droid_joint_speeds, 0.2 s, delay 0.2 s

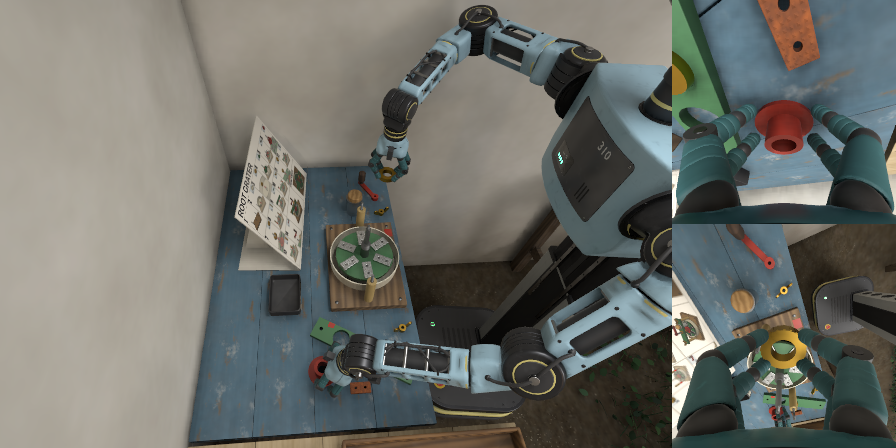R joints 89 58 -106 110 83 -74 -114, 440 -238 221, 0 0 -100, -98 22 0, 29, tips 19 -23 130, 19 22 129, -19 22 130, -19 -23 130. L joints 32 22 -37 49 40 -52 -99, 576 263 1, 31 -10 -95, 32 95 0, 55, tips 19 36 131, 19 -36 131, -19 -36 131, -19 35 131. Torso joints 877. Base. Camera 568 529 959, 1 -61 -79, -100 -5 2

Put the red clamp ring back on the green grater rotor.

[0.00, 0.00, 0.00, 0.00, 0.00, 0.00, 0.00, 0.87, 0.000, 0.000, 0.000, 0.000, 0.000, 0.000, 0.000, 0.000, 0.000, 0.000, 0.000, 0.000, 0.00, 0.00, 0.00, 0.00, 0.00, 0.00, 0.00, 0.65, 0.000, 0.007, 0.003, 0.000, -0.019, 0.005, 0.000, -0.033, 0.005, 0.000, 0.032, 0.006, 0.000, 0.000, 0.000, 0.00]
